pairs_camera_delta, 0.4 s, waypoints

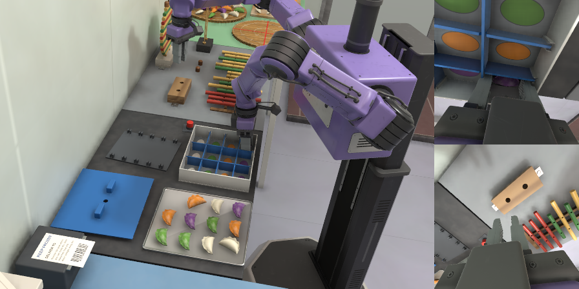R -128 -296 1729, -9 81 58, 61 -41 68, 18. L 93 9 1577, 4 83 56, 16 -56 81, 49. Base. Camera 926, 9 -81 -57

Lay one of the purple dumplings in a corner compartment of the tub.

R: position x=+0 y=+0 z=+0 | L: position x=+1 y=-9 z=-6 rotation rx=+0.4 ry=-0.1 rz=+0.1 grip=+1 | base forward=+0 left=+0 turn_left=+0.0
